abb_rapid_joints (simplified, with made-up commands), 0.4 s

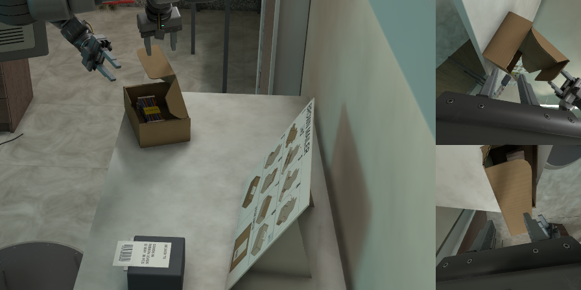R joints 96 20 -100 119 -62 -11 104, 459 -35 254, 15 33 -93, -99 12 -11, 58. L joints 46 59 -110 111 17 12 -36, 378 170 101, 32 -89 -32, 31 -22 92, 39. Torso joints 824. Base. Camera -102 -1604 1010, 36 76 -54, 91 -41 3
T_ROB_R: MoveAbsJ [95.7,19.6,-100.0,119.1,-62.4,-10.7,103.6], v10, fine, tool0;
T_ROB_R: g_MoveTo 58.2;
T_ROB_L: MoveAbsJ [46.0,59.4,-110.1,110.9,16.6,12.4,-35.6], v10, fine, tool0;
T_ROB_L: g_MoveTo 39.0;
Set_torso [824.5];
Set_base [0.0,0.0,0.0];

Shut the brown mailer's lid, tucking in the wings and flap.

T_ROB_R: MoveAbsJ [84.7,50.0,-96.0,127.2,-45.9,-10.0,74.6], v400, fine, tool0;
T_ROB_R: g_MoveTo 39.4;
T_ROB_L: MoveAbsJ [58.9,62.8,-106.5,111.2,-3.1,13.3,-4.1], v150, fine, tool0;
